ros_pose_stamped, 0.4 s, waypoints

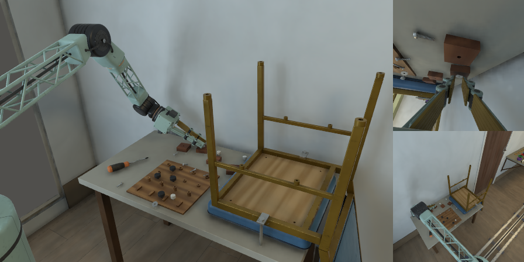R 602 -809 49, -46 -72 -52, 84 -54 1, 22. Base. Camera -765 -489 803, 88 -19 -44, -24 -97 -6
pose: {position: {x: 0.6019, y: -0.8089, z: 0.0489}, orientation: {x: 0.766, y: 0.418, z: -0.427, w: 0.237}}
gripper: {position: 0.0217}
base: {forward: 0.0000, left: 0.0000, turn_left: 0.000}

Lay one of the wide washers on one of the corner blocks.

pose: {position: {x: 0.6019, y: -0.8089, z: 0.0473}, orientation: {x: 0.766, y: 0.419, z: -0.427, w: 0.237}}
gripper: {position: 0.0199}
